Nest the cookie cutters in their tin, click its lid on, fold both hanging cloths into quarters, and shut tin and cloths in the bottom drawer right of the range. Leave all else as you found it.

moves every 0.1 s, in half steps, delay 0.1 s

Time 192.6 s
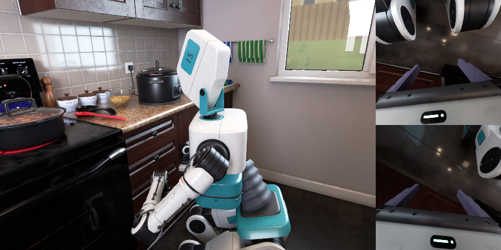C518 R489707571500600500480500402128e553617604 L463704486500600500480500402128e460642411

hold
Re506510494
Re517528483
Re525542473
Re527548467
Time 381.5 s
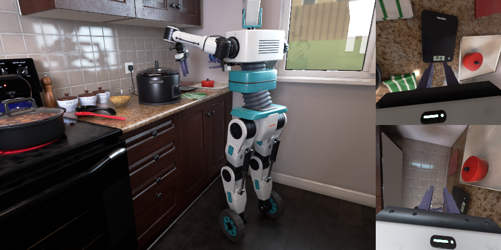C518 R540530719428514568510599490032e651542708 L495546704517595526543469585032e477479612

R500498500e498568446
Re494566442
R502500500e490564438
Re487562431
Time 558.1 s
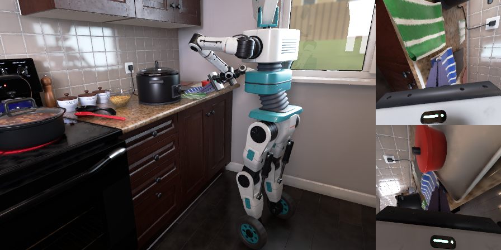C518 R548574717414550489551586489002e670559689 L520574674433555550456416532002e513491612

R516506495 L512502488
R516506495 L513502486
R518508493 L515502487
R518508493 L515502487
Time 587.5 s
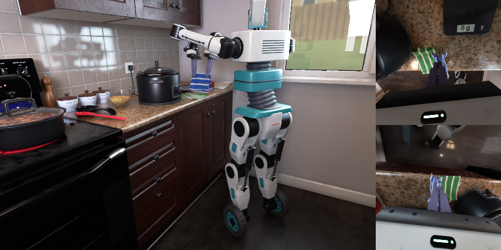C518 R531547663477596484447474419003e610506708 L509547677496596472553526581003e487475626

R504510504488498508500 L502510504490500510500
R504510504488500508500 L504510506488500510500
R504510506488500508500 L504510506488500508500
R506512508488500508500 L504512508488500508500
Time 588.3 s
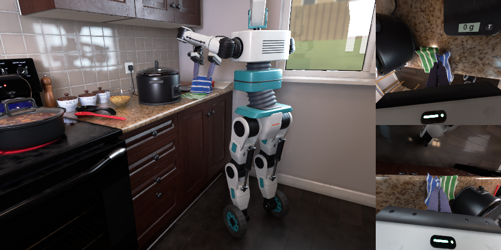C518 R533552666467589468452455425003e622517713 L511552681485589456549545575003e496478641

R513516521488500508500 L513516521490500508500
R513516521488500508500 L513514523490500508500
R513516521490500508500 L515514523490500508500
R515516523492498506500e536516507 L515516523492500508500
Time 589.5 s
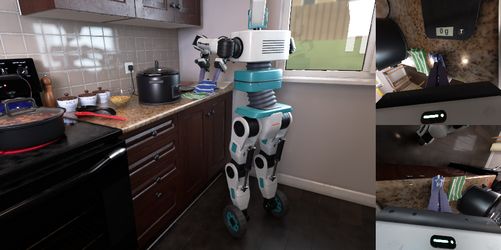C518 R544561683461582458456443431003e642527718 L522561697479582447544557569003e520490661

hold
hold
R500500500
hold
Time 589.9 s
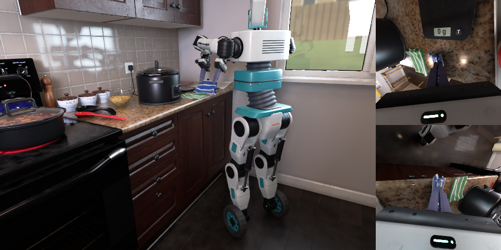C518 R544562683461582459455444430003e642527718 L522562697479582447545556570003e520490661

hold
hold
R502502504 L502502504502500500500
R504506508502498498500 L504506508
R506510512504498496500 L506510512504500498500
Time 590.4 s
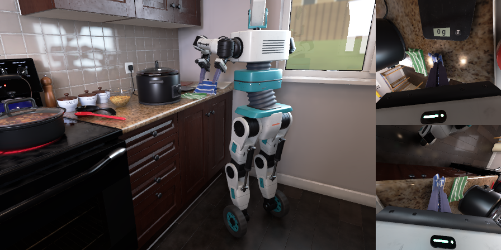C518 R545562684462583459455445430003e643527718 L522562698479583448545555570003e521491661

R507514514504500496500 L507514516504500496500
R509516516506502496500 L509516518506500496500
R511516518506500496500 L511516518506502496500
R509516518506500496500 L509516518506502496500
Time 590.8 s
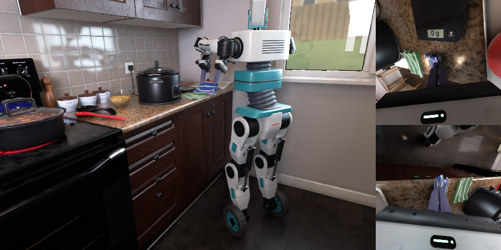C518 R547566688464586463454449427003e643527718 L524566702482586452547551572003e523493662

R507518516506500496500 L509518516506500496500
R507520514506500496500 L507520514506500496500
R507520514 L507520514506500496500
R508520510504502498500 L506520512
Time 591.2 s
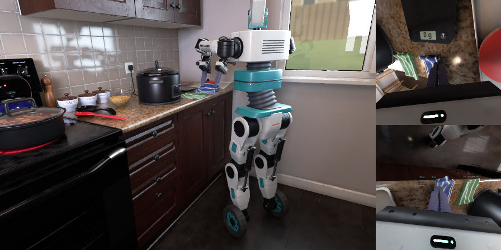C518 R548570691466588466452453426003e644527718 L526570705484588456548546575003e524495663

R506518508504500498500 L506518508504500498500
R504512506504500498500 L504514506
R502508504 L500508504
R500504502502500498500 L500504502
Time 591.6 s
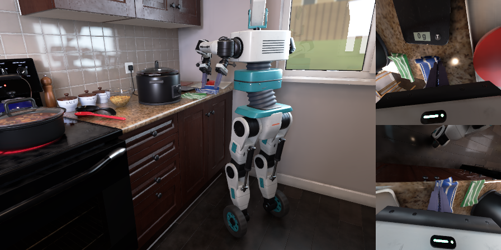C518 R549573693467589469451456425003e645527718 L527573707485589457548544575003e525497663

L500502502502500500500
L500500500
hold
hold
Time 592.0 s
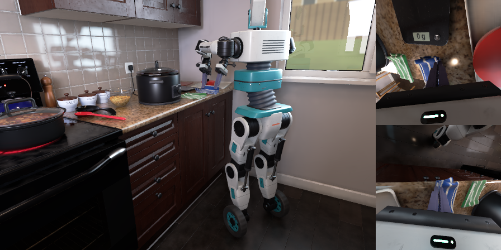C518 R549573693468590469451456424003e644527718 L527573707485589458548544576003e524497663

R500500500500500500537 L500498500500500500537
R500498500 L500496500
R500496500
R500496500 L500498500
L500498500
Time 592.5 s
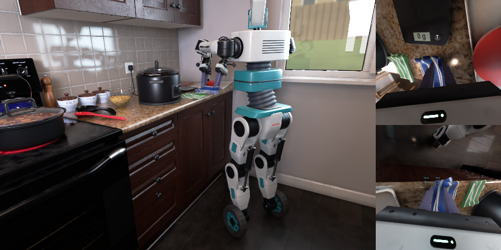C518 R549573693468590469451456424040e644527718 L527573707485590458548544576040e524497663

R500498500
R504498504502500500500 L504498504502500498500
R506498508504500498500 L506498508504500496500
R510496512506500496500 L507496514506500496500
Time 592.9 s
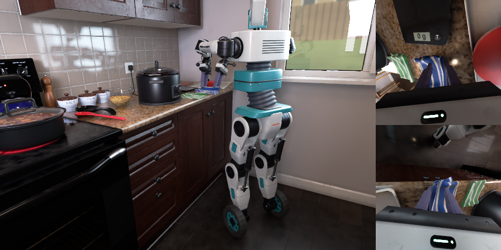C518 R550572693468590470451457424040e645527718 L527572707486590459549543576040e524496663

R511494516508500494500 L511496518508500494500
R513494521510500494500 L513494519508500494500
R513496521510500492500 L513494519510500494500
R513494521510500492500 L513492521510500492500
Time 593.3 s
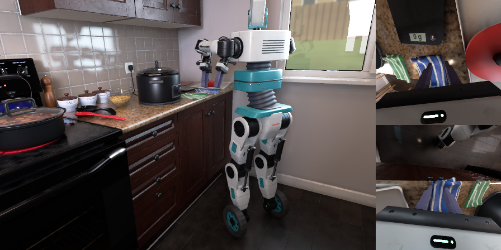C518 R552571696471592475450463422040e645524719 L530571711489592463550537578040e523496663

R511490518510500494500 L511490518510500492500
R509484514510500494500 L507486516510500492500e486480491
R508478510510500492500 L506478512510500494500
R506472504510500492500 L504472506510500494500
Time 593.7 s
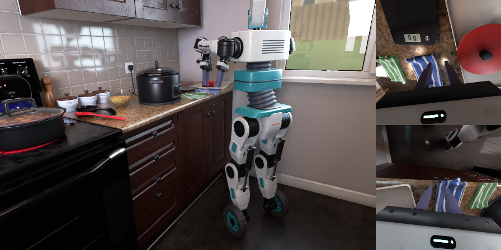C518 R555568701476596483448473419040e643519720 L532568715495596472552527581040e520491661

R502468502510500494500 L502466504510500492500
R502466502510500494500 L500464504510500492500
R504466500510500492500 L500466502510500494500
R502468500508500492500 L500470502508500494500
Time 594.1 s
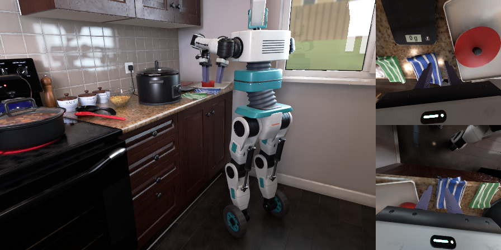C518 R556561701481598491447482417040e639513721 L533561716499598480553517583040e513486657

R502474500506500494500 L498474502506500494500
R502480500504500496500 L500480502504500496500
R502486500504500498500 L500486500504500498500
L500492500502500498500
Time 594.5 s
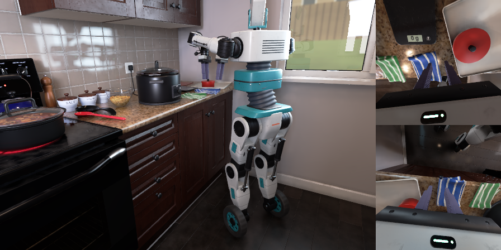C518 R556555701485599496446489417040e636509721 L533555717502599485554511583040e510484655

R500498500 L500498500
hold
hold
R504504504504502502519 L502498506502504500496
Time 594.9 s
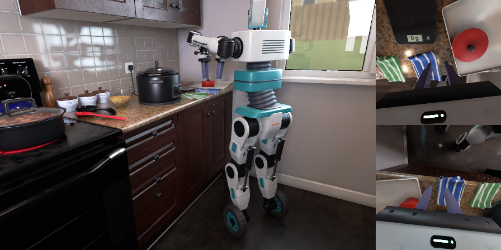C518 R556555701485599497446489416040e636509721 L533555717503599485554511584040e510484654

R510506510508504506500 L501498514504506502500
R515508517510504510500 L503496522508510502500
R519510519514506513500 L507494526510512502500e514490509
R523512521516508513500e546506508 L507492530510514504500
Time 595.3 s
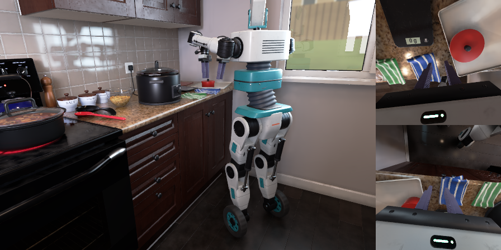C518 R559556704480598503444491417051e643511722 L533554720501599489559508580036e512483656

R525512523516510513500e552504508 L507492532512516504500
R525512525517510515500 L507492534512516504500
R523512525517508515500 L507492534512514504500
R523512525515508515500 L509492536512514502500
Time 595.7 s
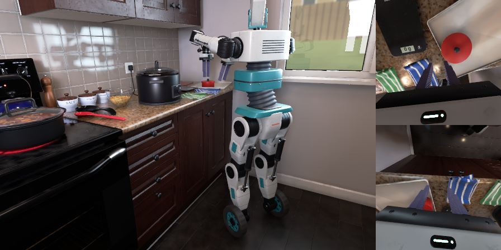C518 R564559709470594518439496421059e654513723 L535552728497600497568504574036e516482657

R525512525517510515500 L509496538510512502500
R527512523517510515500 L510504540506508502500
R525510523515508515500 L512508544504506502500
R523508521516508513500 L512512542
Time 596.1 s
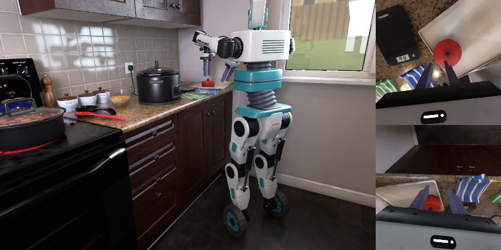C518 R569561714462587531435498424059e663515723 L537552735496600503573501568036e521483660

R519506519514506511500 L513514539
R513506515510504508500 L509512528502500500500
R512504510506504506500 L505508520
L502504512
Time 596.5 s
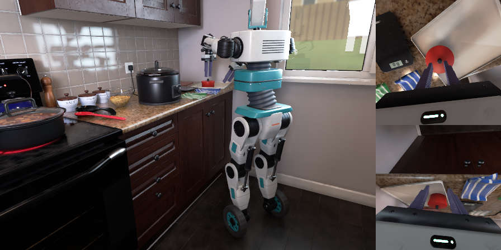C518 R574563718457580541431500427059e671518721 L539555743496600504574500567036e534489666

hold
R498500500502500500500
hold
hold
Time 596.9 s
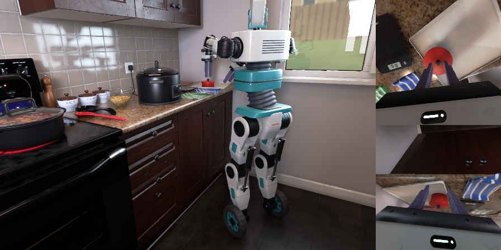C518 R574563719456579543431500428059e672519721 L540555745496600505574500567036e538491666

L500510500
L500522500
L500526500
L500524500
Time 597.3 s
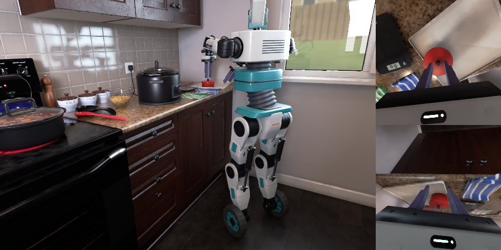C518 R574563719456579543431500428059e672519721 L540558745495600505574500567036e537492666

L500524500
L500524500
L500514500
L500504500
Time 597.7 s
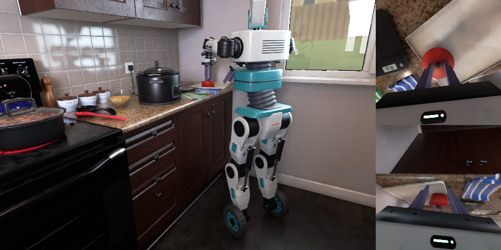C518 R574563719456579543431500428059e672519721 L540563745496600505574500567036e536494666

hold
L500500500502500502464
hold
hold
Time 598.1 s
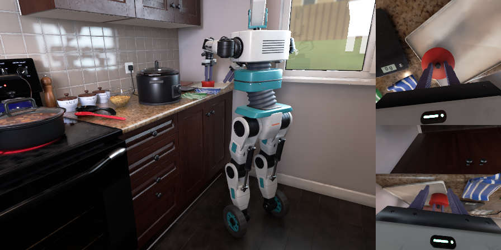C518 R574563719456579543431500428059e672519721 L540563745495600506574500567036e534494666

hold
hold
hold
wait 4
L500496502
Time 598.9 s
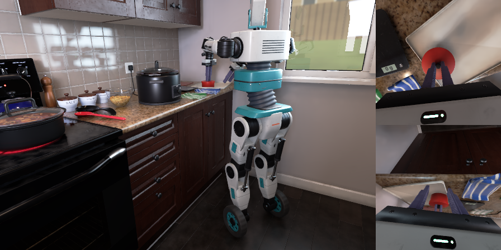C518 R574563719456579543431500428059e672519721 L540563744494600506574500567016e534494666

L500490500
L500480500
L500474498498500498500
L502472498
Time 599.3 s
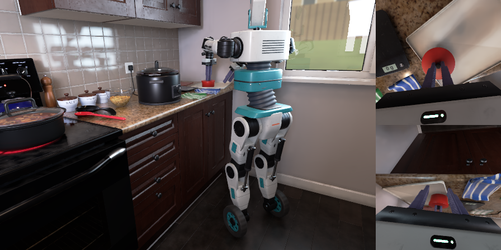C518 R574563719456579543431500428059e672519721 L540561745495600506574500567016e535493666

L502472500
L500474498
L500478498
L500484498
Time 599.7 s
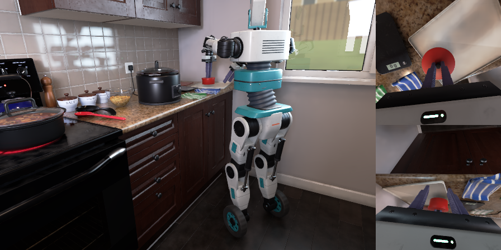C518 R574563719456579543431500428059e672519721 L540556744496600505574500567016e537491666

L500488500500502500500
hold
hold
hold
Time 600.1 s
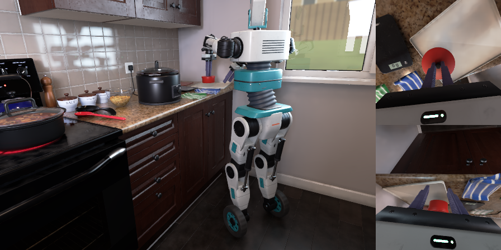C518 R574563719456579543431500428059e672519721 L540553744496600505575500567016e537490666

L499494486e464478489
L497488472
L494482456500498500500
L494480446
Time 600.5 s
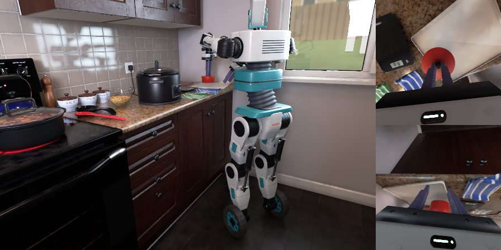C518 R574563719456579543431500428059e672519721 L540552741495600505575500567016e530486664

L488482440
L484484435
L479490433498502500500
L472494435498504500500e442478452
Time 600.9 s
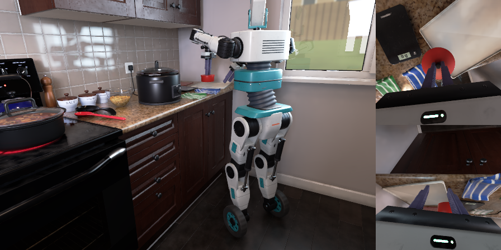C518 R574563719456579543431500428059e672519721 L536548727495600506574500567016e509478652

L468496435e446480450
L468498435498504500500e448488448
L468500437e450492446
L468498437498504500500e454494446
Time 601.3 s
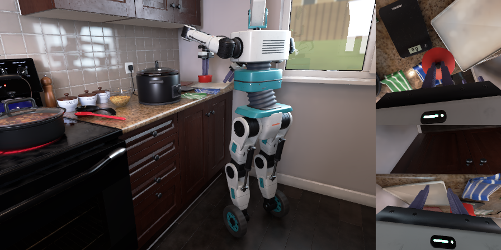C518 R574563719456579543431500428059e672519721 L530548714495600506576500565016e500475643

L466498437498504500500e456496444
L466498437498504500500e460496442
L468498437498504500500e462498441
L468498437498504500500e464502439
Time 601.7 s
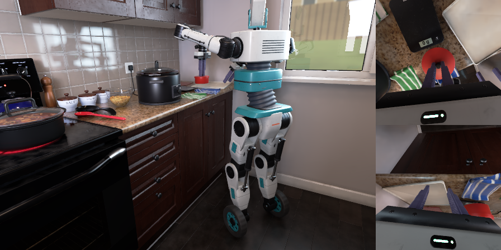C518 R574563719456579543431500428059e672519721 L523548700495600506578500563016e490474631

L468498437498504500500e468504439
L470500437e470506437
L472500443500502500500e476506441
L476498453500504500500e482506449
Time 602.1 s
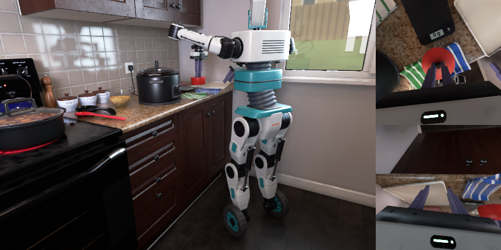C518 R574563719456579543431500428059e672519721 L515548684496600506580500561016e481475613

L481498465
L487498475
L495498486
hold
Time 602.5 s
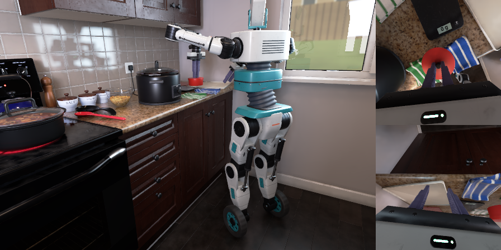C518 R574563719456579543431500428059e672519721 L512548677496600506581500559016e479476607

hold
hold
L500500500
B498500498
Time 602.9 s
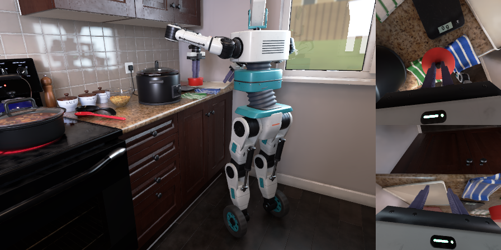C518 R574563719456579543431500428059e672519721 L511548677496600506581500559016e479476607

B493500492
B486500483
B478500474
R504498498 L504496500500502500500 B470501466
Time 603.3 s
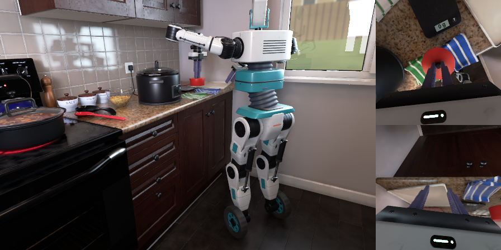C518 R582563715458579545427500431059e680519712 L517548677496600506583500555016e482477608

B464502458
B458502450
R502500498 B452502444
B447503438
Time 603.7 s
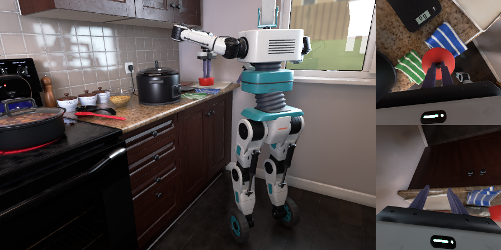C518 R606563701465579551418500443059e703519683 L537548673497600506591500541016e491477611

B443504433
R500498500500502500500 L500498500 B440504428
R500500500 B437504425
B435505423
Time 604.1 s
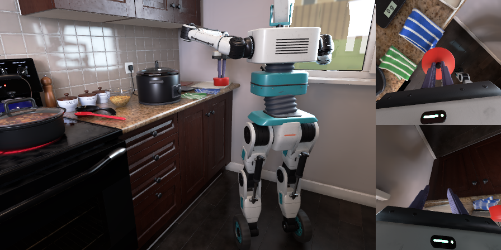C518 R633563679476579557408500461059e721519649 L559548664498600507597500523016e501477612

B434505421
B433505421
B434505421
B435505423
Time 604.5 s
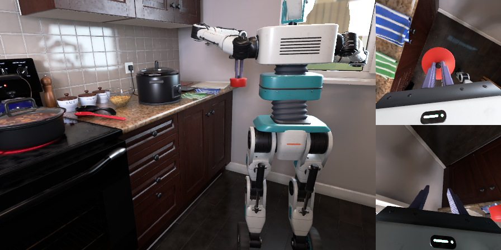C518 R664563638492579561401500487059e741519579 L589548644500600507600500496016e519477610

B437504426
B440504429
B445504433
B449503439
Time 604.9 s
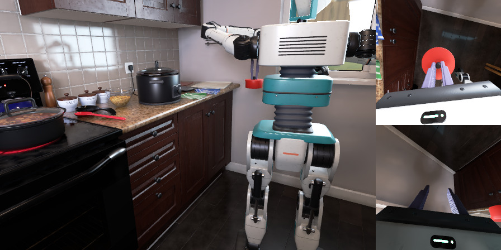C518 R679563600506579561400500510059e741519525 L607548623502600507596500473016e532477605

B454502445
B459502452
R500500502 B466501459
L498500502 B473501467
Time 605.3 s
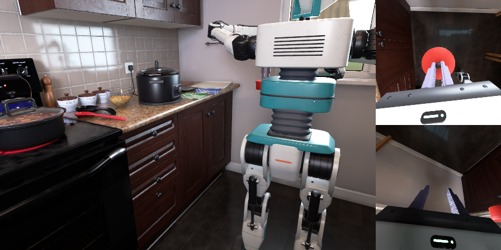C518 R684563572516579560403500525059e734519489 L617548606503600507591500459016e540477600

B480500476
R500500502 L498500502 B487500484
R498500502500498500500 B494500493
B499500507
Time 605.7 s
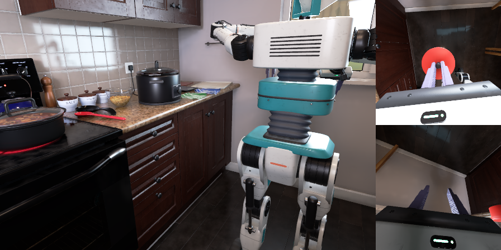C518 R685563563518579559404500530059e731519477 L619548600503600506589500454016e542477598

R500502502 B502500525
L498498502500498500500 B503500540
R498500502 L496498500 B502500545
B502500538
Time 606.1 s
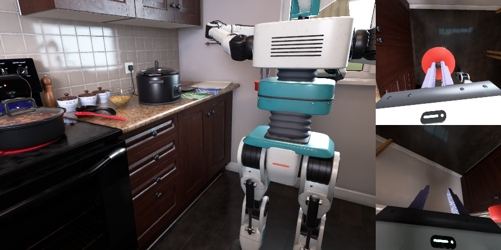C518 R678563571513579560402500521059e731519487 L609548602502600507593500463016e535477594

B501500521
hold
R502500498 L504498500 B500500500
B500500502
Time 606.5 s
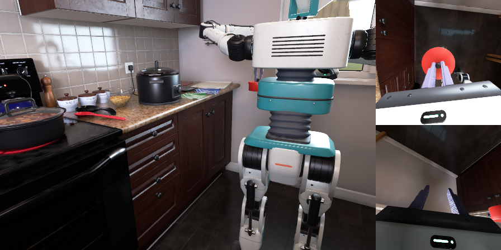C518 R673563576510579561401500515059e731519497 L603548603502600507595500468016e527477589

B500500505
B500500507
B501500508
B501500510
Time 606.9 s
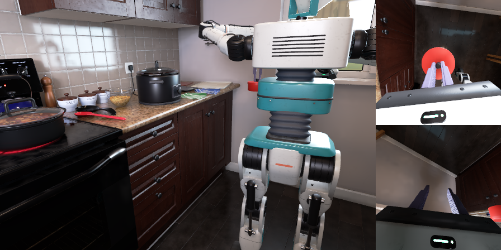C518 R671563577508579561401500513059e730519499 L600548603502600507595500470016e525477588

B501500511
B501500512
B501500513
B500500514
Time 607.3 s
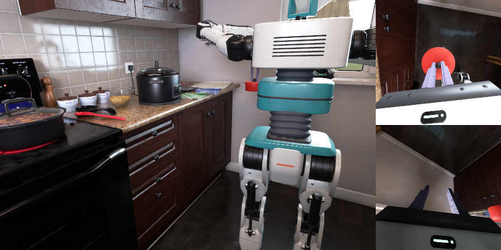C518 R668563580506579561400500510059e730519505 L596548603502600507596500474016e521477585

B501500515
B501500516
B501500517
B501500517
